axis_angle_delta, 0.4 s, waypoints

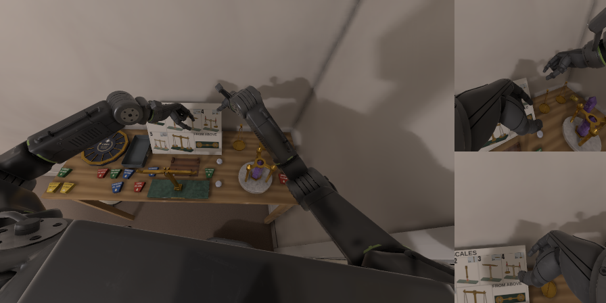R 606 106 381, 18 65 -74, 96 -28 -1, 19, tips 13 17 104, 13 61 106, 6 37 62, -8 34 55, -18 33 50. L 493 201 383, -2 -64 -77, -100 0 3, 19, tips 12 -17 104, 13 -61 105, 5 -37 62, -8 -33 56, -18 -33 50. Base. Head 8 56. Camera 125 13 777, 56 8 -83, 15 -99 0

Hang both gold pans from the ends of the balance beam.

right position: 4.3 -10.8 -9.2; rotation: 0.15 -0.11 -0.98 6.5; gripper: 1.9; thumb: 0.0 0.0 0.0; index: 0.0 -0.1 0.0; middle: 0.0 0.0 0.0; ring: 0.0 0.0 0.0; little: 0.0 0.0 0.0
left position: 10.8 -6.7 -7.5; rotation: -0.49 -0.15 0.86 5.3; gripper: 1.8; thumb: 0.0 0.0 0.0; index: 0.0 0.1 0.0; middle: 0.0 0.0 0.0; ring: 0.0 0.0 0.0; little: 0.0 0.0 0.0
base: 0.0 0.0 0.0
head: -0.1 -0.1
